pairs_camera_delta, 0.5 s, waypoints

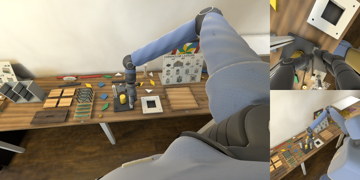R -31 81 936, 0 67 75, 49 65 -58, 6, tips 0 -15 175, 15 6 177, -15 22 177. Base. Camera 894, 0 -64 -77

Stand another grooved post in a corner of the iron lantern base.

position x=+1 y=+3 z=+3 rotation rx=-0.1 ry=+3.7 rz=+4.6 grip=-6 thumb thumb_x=+0 thumb_y=+15 thumb_z=-7 index index_x=+0 index_y=-2 index_z=-1 middle middle_x=+0 middle_y=-23 middle_z=-9 | base forward=+0 left=+0 turn_left=+0.0
